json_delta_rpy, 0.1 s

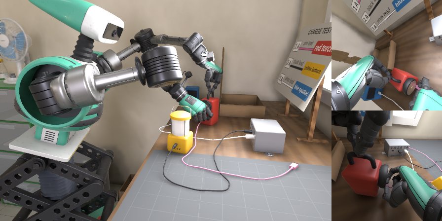R 575 70 29, 37 29 -88, 63 -77 1, 0, tips 16 35 106, 22 56 109, 6 45 62, -10 43 55, -22 42 51. L 614 116 156, -4 20 -98, -94 -33 -4, 0, tips 13 -41 123, 16 -54 124, 7 -44 65, -10 -42 58, -22 -41 53. Base. Camera 363 -823 351, 5 95 -29, 100 -6 -1

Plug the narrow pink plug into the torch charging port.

{"right": {"position": {"x": -3.1, "y": -4.1, "z": -0.1}}, "left": {"position": {"x": 0.8, "y": 1.0, "z": -0.2}, "thumb": {"thumb_x": -1.1, "thumb_y": 0.9, "thumb_z": 0.0}, "index": {"index_x": -1.0, "index_y": -1.2, "index_z": 0.8}, "middle": {"middle_x": 0.0, "middle_y": 0.7, "middle_z": 1.4}, "ring": {"ring_x": -0.1, "ring_y": 0.0, "ring_z": 1.6}, "little": {"little_x": -0.2, "little_y": 0.2, "little_z": 1.8}}}
